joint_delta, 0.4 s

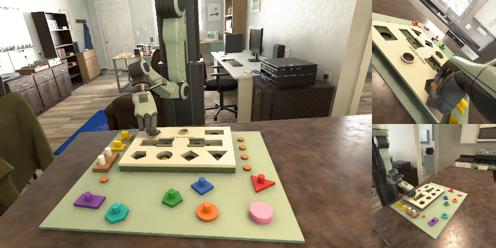R joints 20 -7 132 23 -94 -30, 468 -40 41, 2 1 -100, 95 32 3, 8, tips 22 36 129, 24 73 131, 8 53 82, -13 50 73. Torso joints 703. Base. Camera 1224 211 426, -90 -14 -41, -12 99 -7

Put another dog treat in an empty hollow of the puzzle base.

R499499501497502505503t501498500i500501500m500500500r500500500 B500500500
